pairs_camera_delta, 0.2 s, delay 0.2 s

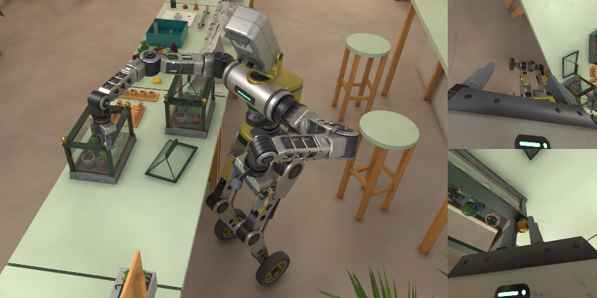R -455 -17 1684, -4 75 66, 68 50 -54, 23. L 61 124 1281, -19 59 79, -58 -71 40, 110. Base. Camera 1315, 4 -75 -66

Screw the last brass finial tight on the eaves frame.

R: position x=+0 y=+0 z=+0 rotation rx=-1.4 ry=+29.6 rz=+25.8 grip=-10 | base forward=+0 left=+0 turn_left=+0.0
